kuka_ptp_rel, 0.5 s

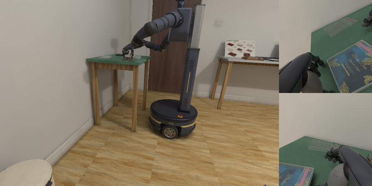R joints 31 25 -52 104 10 -46 68, 569 19 834, 24 55 -80, 95 3 31, 77, tips 16 1 124, 21 93 126, 4 93 125, -12 94 122, -28 95 107. L joints 51 60 -75 125 27 -67 88, 486 202 821, 7 -20 -98, -98 -20 -2, 44, tips 15 -6 124, 15 -88 126, 6 -44 74, -10 -40 66, -21 -39 60. Torso joints 650. Base. Camera -19 1538 956, 25 -91 -34, -96 -28 4

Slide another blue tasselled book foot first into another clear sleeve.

R: PTP_REL {A1 8.92, A2 7.39, A3 -2.94, A4 -4.32, A5 14.90, A6 1.40, A7 -6.09}
R: GRIP(77.9)
L: PTP_REL {A1 3.80, A2 -6.55, A3 -1.01, A4 1.66, A5 0.83, A6 -7.96, A7 2.25}
